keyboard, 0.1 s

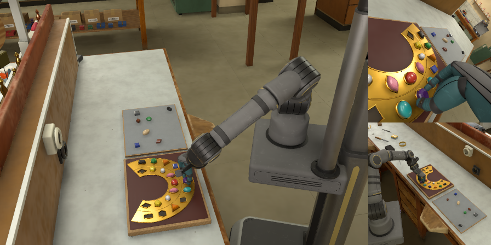R -14 778 820, 1 100 -1, -42 1 91, 10, tips 13 23 105, 13 53 106, 6 38 55. Base. Camera 808, -1 57 82, 100 3 0

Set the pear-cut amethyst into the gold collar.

> d1 r2 z3 thumb 0 -2 0
